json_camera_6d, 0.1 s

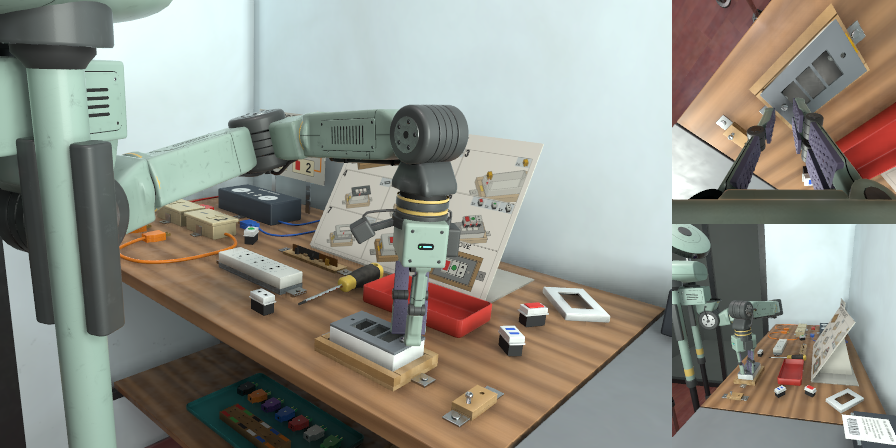R 96 131 744, -5 96 27, -4 -27 96, 22. Base. Camera 384, 4 -96 -27
{"arm": {"position": [0.096, 0.131, 0.744], "rotation": [-0.998, -0.036, -0.055, -0.043, -0.270, 0.962], "gripper": 0.022}, "base": [0.000, 0.000, 0.000]}

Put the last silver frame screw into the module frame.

{"arm": {"position": [0.106, 0.114, 0.727], "rotation": [-0.984, -0.001, -0.180, -0.173, -0.271, 0.947], "gripper": 0.022}, "base": [0.000, 0.000, 0.000]}
